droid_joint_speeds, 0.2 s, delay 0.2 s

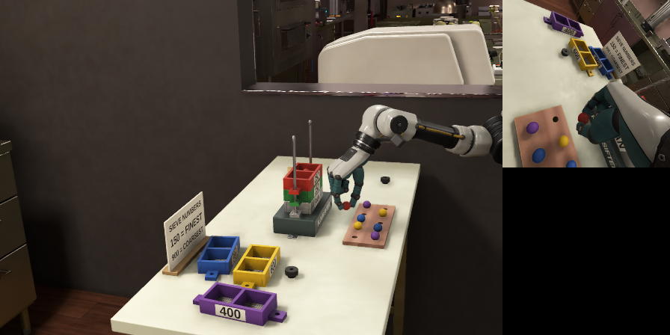R joints 8 21 102 28 -72 -10, 485 -309 849, 0 0 -100, 97 25 0, 7, tips 15 31 124, 16 63 125, 6 44 67, -10 40 59, -21 40 54. Torso joints 394. Base. Camera 880 961 1375, -12 -94 -31, -99 14 -5

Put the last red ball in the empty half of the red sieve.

[0.39, 0.44, -0.29, 0.48, -0.08, -0.05, 1.00, 0.000, 0.000, 0.000, 0.000, 0.000, 0.000, 0.000, 0.000, -0.008, 0.000, 0.000, 0.000, -0.001, 0.002, -0.006, 0.000, 0.000, 0.000, 0.00]
